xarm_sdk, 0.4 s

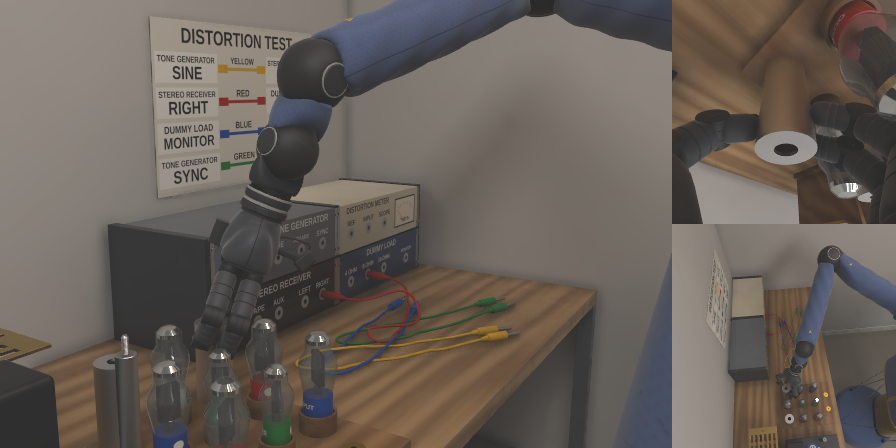R 712 61 85, 20 33 -92, -82 58 3, 37, tips 0 -30 158, 15 30 160, -15 29 159. Base. Camera -6 528 403, 71 -68 -19, -69 -72 0
arm.set_servo_cartesian([712.5, 61.2, 84.8, 178.3, 22.6, -126.0])
arm.set_gripper_position(205)
arm.move_thumb(0.0, -30.1, 157.8)
arm.move_index(15.2, 29.7, 159.7)
arm.move_middle(-15.2, 28.6, 159.3)
base.move(0.0, 0.0, 0.0)

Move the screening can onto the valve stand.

arm.set_servo_cartesian([711.7, 61.1, 84.4, 178.5, 22.6, -125.8])
arm.set_gripper_position(251)
arm.move_thumb(0.0, -34.9, 158.9)
arm.move_index(15.2, 34.8, 160.8)
arm.move_middle(-15.2, 33.4, 160.0)
base.move(0.1, 0.0, 0.0)
